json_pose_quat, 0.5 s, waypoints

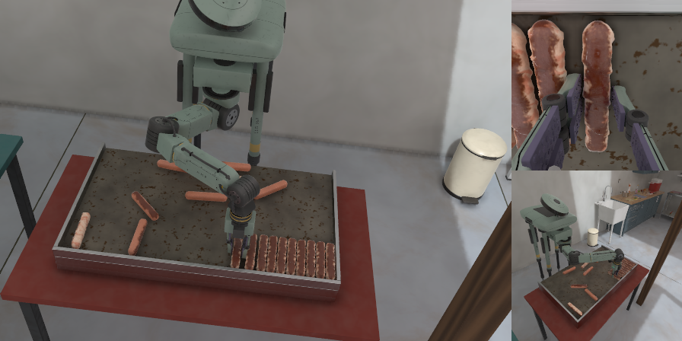R 772 127 25, 0 0 -100, 0 -100 0, 31. Base. Camera 1789 153 1284, -74 0 -68, -8 99 9
{"arm": {"position": [0.772, 0.127, 0.025], "rotation": [0.001, 1.000, 0.000, -0.002], "gripper": 0.031}, "base": [0.000, 0.000, 0.000]}

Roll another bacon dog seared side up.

{"arm": {"position": [0.771, 0.126, 0.026], "rotation": [-0.001, 1.000, 0.000, -0.001], "gripper": 0.040}}
